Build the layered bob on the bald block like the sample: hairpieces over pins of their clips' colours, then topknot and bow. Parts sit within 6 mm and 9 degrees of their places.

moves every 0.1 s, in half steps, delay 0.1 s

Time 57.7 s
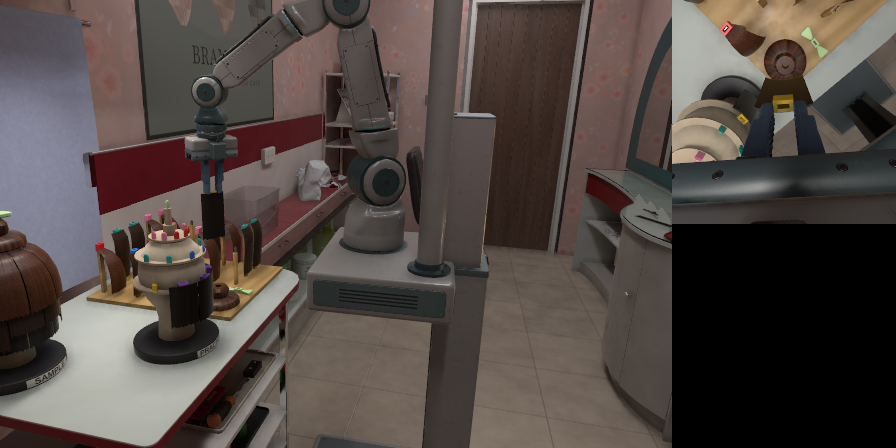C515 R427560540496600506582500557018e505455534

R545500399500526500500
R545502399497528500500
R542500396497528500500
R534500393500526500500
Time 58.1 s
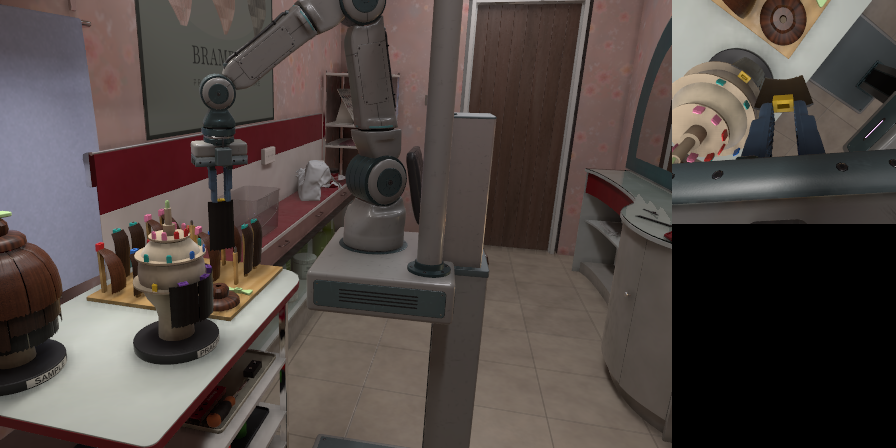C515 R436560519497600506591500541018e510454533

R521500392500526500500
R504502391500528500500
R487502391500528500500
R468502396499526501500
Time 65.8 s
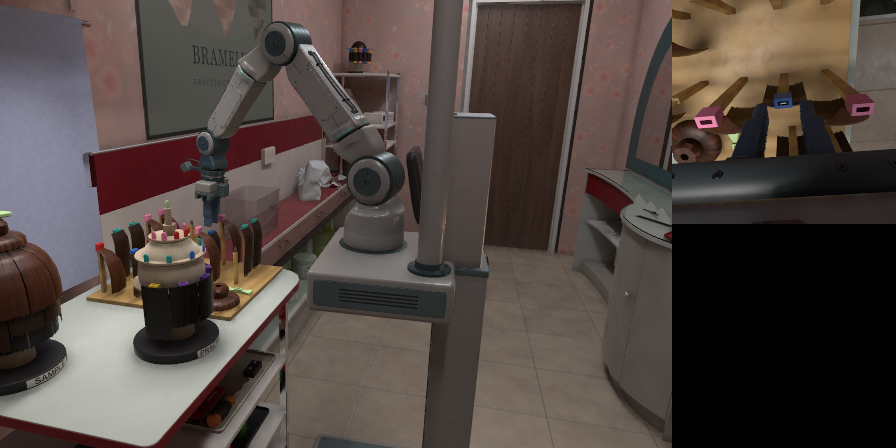C515 R412597597492600502527500596030e468476564

R500526500
hold
R500504500
hold
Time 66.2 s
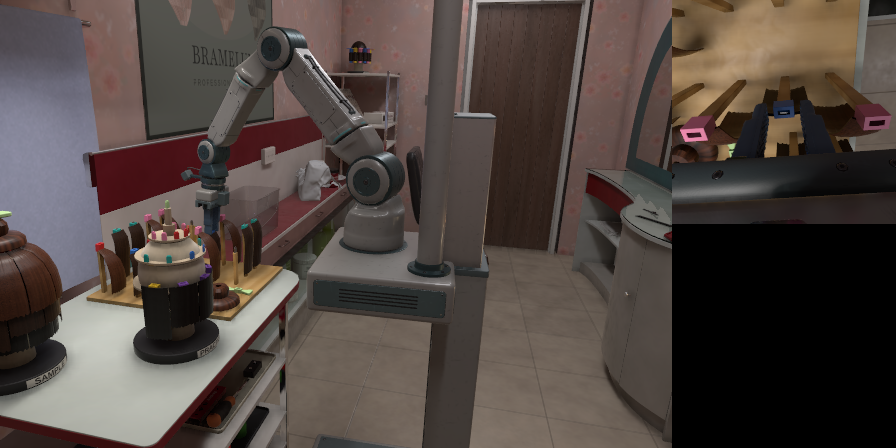C515 R412601597492600502526501596030e467477565

R500500500501500501484
hold
R500502500
hold
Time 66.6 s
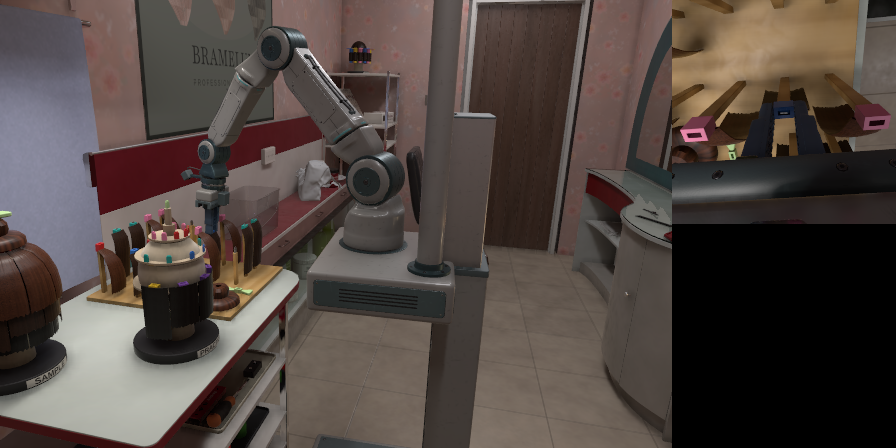C515 R411601597491600503526500596019e467477565

R500502500499500499493
hold
R500502500500500500504
hold
hold
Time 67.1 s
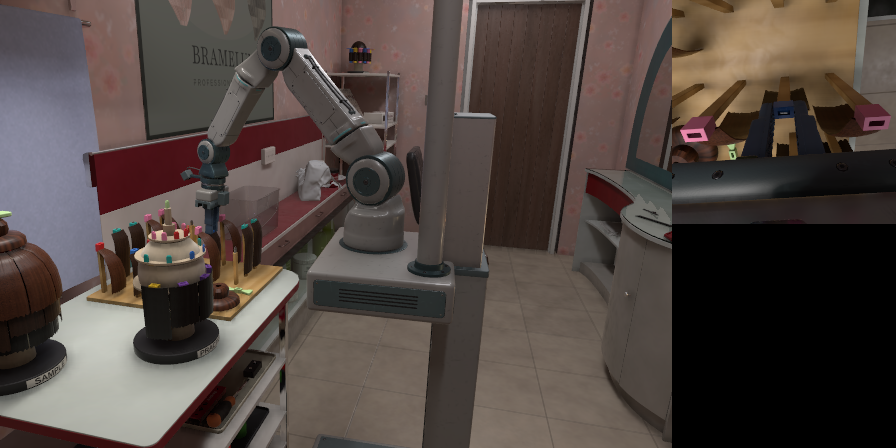C515 R411601597491600502526500596018e467477565

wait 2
R501482499
R504458499
R506422500
R507398499
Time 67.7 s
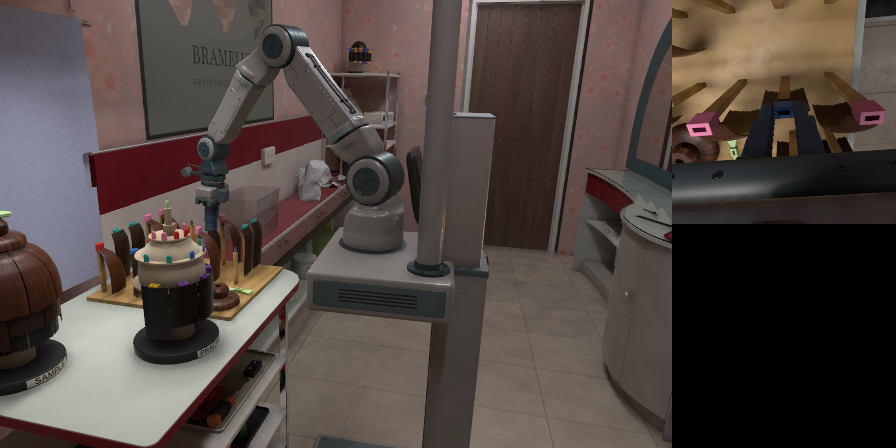C515 R412597597491600502526500596018e469475564

R503384500
R501384499
R503386494500500497500
R508396482
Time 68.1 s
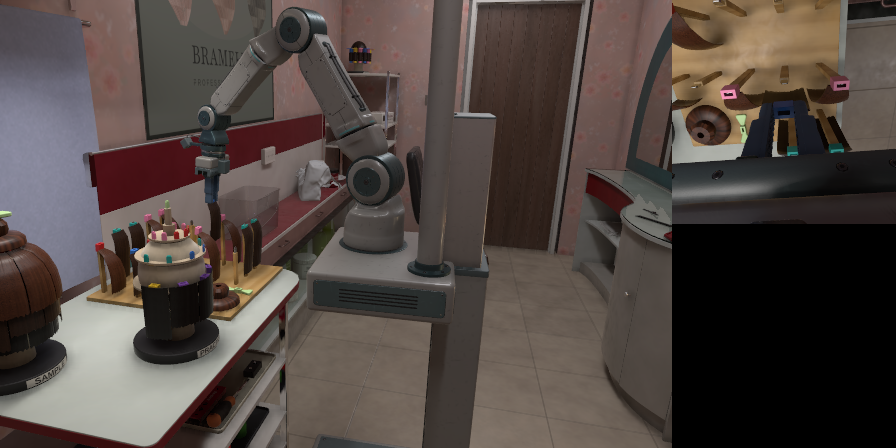C515 R413572597491600502526500596018e482465557

R517428448
R526464414
R531496396500500497500
R533512392
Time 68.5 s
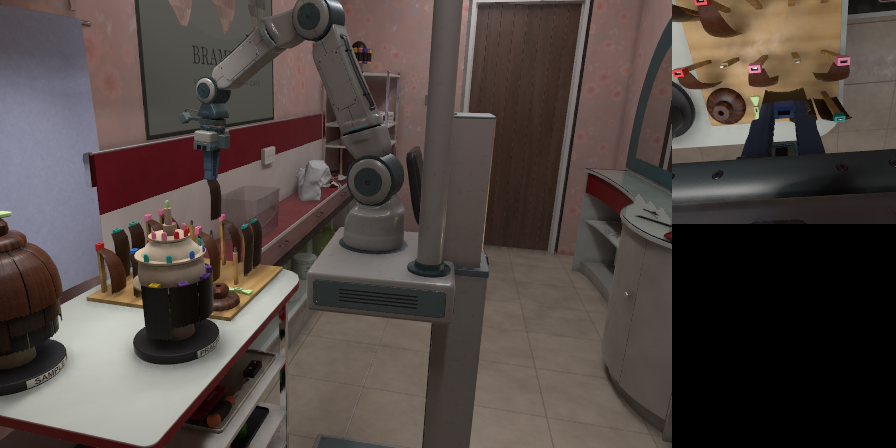C515 R416560587492600502526500596018e490460551

R531520391499498496500
R534522391499496496500
R533522392499492496500
R533522392499490499500
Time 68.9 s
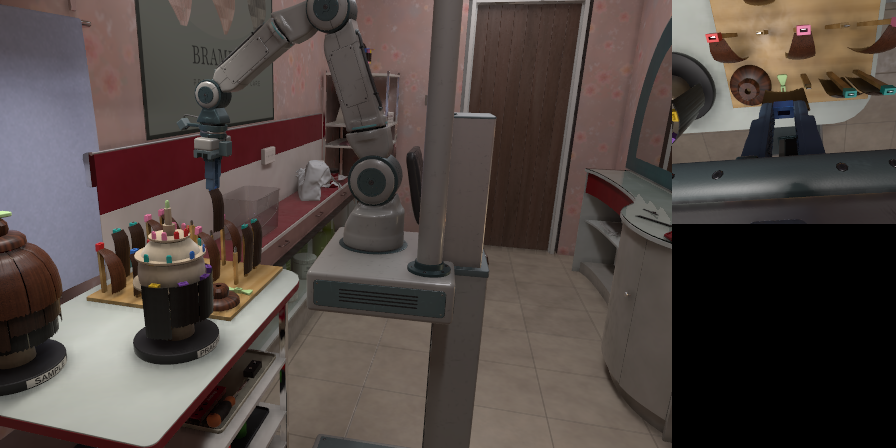C515 R423564562494600502525499597018e498457542

R533520392499486499500
R534520391499482499500
R534520391499482496500
R533518392499482496500
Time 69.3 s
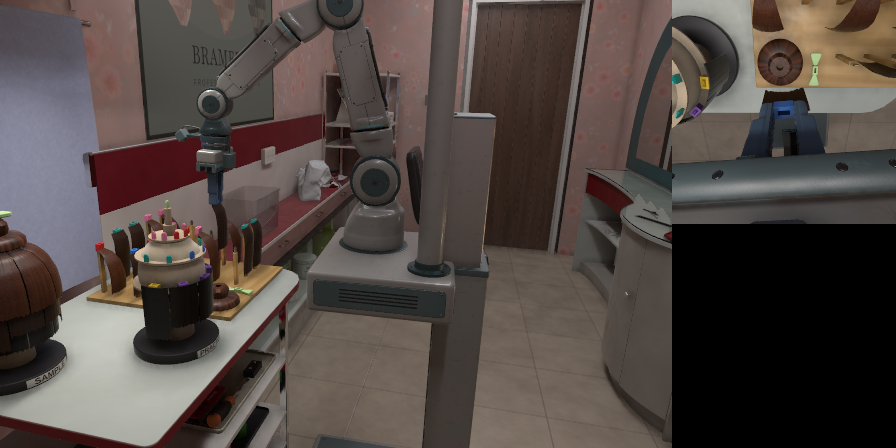C515 R429568539495600501514500599018e501456538

R531516391500482497500
R531516391499482499500
R534516391500482497500
R531516396499482496500
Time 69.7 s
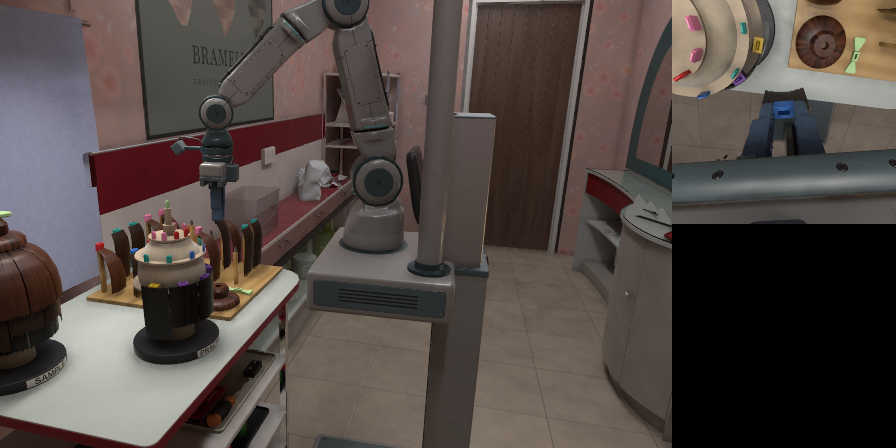C515 R434571520497600501503499600018e502456534

R525512416499484499500
R517508440499490499500
R511502471
R503500489499498499500
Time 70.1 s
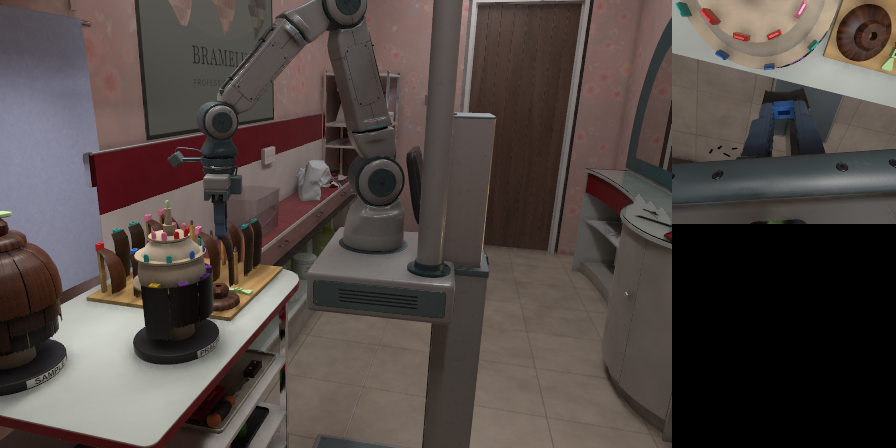C515 R439573502499600500493500600018e499457530

R500500500
hold
hold
hold
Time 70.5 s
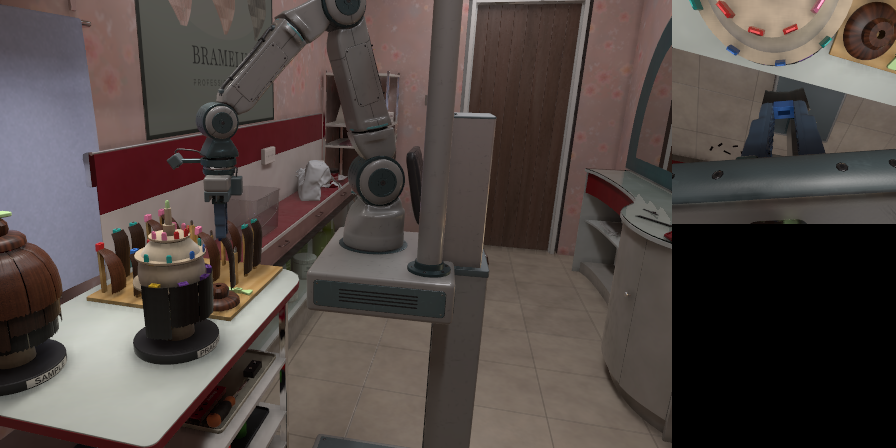C515 R439574500499600500492500600018e499457530

R476500498
R455500496500498500500
R452504496
R465504498
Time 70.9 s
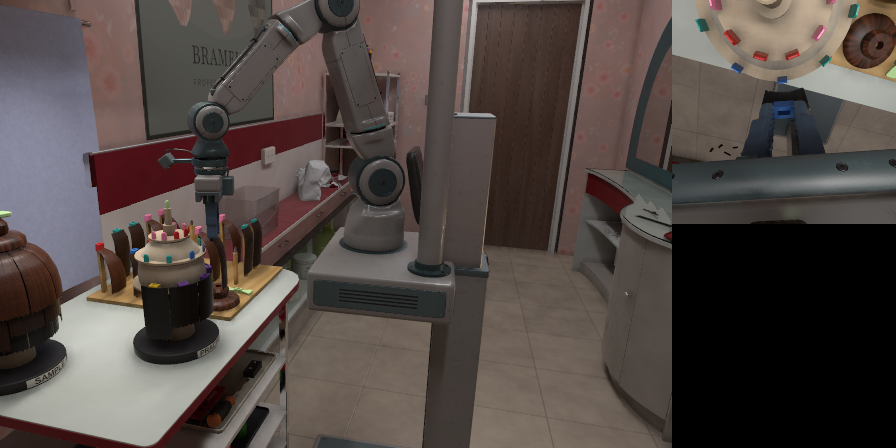C515 R434574500499600500491500600018e495458530

R482504498
R490506498500498503500
R496512498
R500514500500500500500
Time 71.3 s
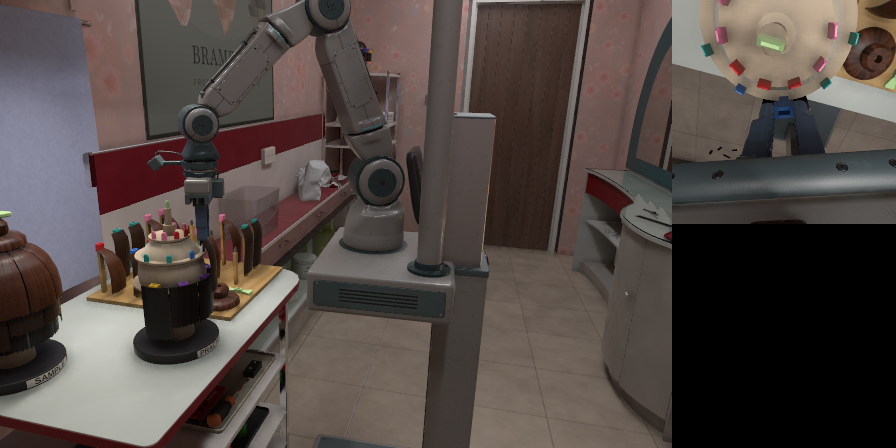C515 R430575500498600500490500600018e491459529

R501516501
R499516501
R500516500
R500514500
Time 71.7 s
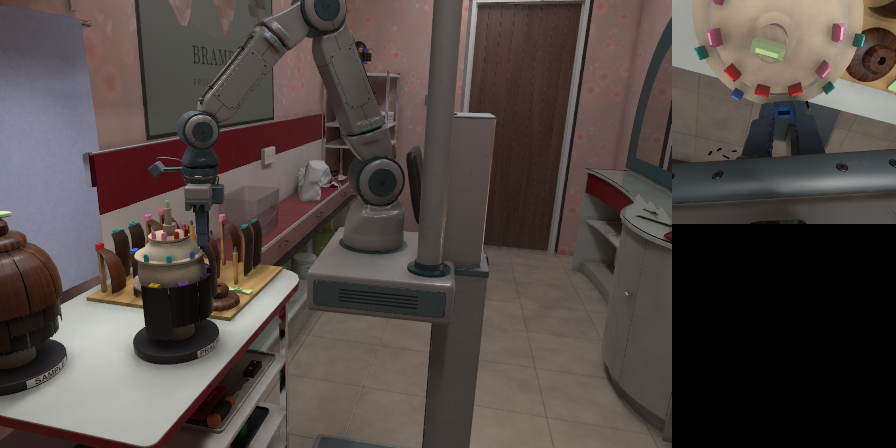C515 R430578500499600500491500600018e489460529

R500510500
hold
hold
R500500500500500500510
R500500500500500500507
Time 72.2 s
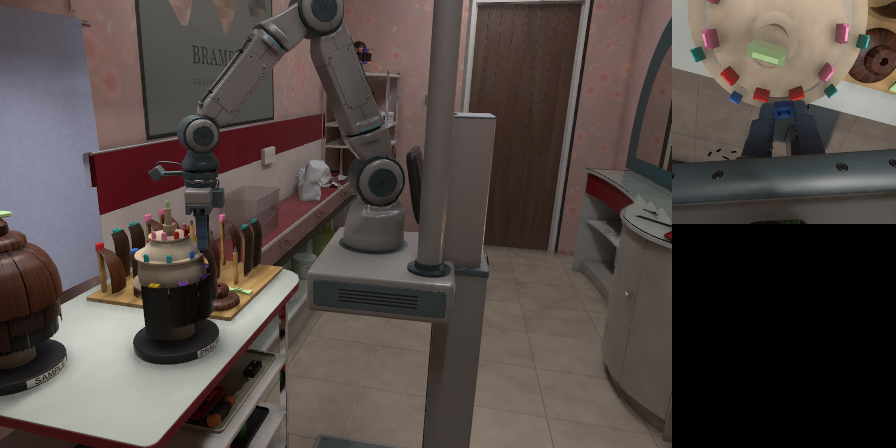C515 R430580500499600500491500600018e488461528

hold
hold
hold
hold
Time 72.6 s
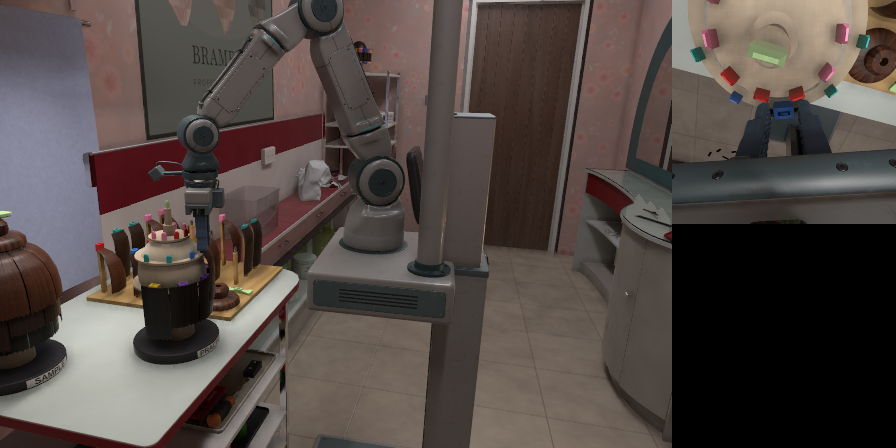C515 R430580500499600500491500600025e488461528

R513478505
R519458515500500500504
R502458545
R471476577500500503500
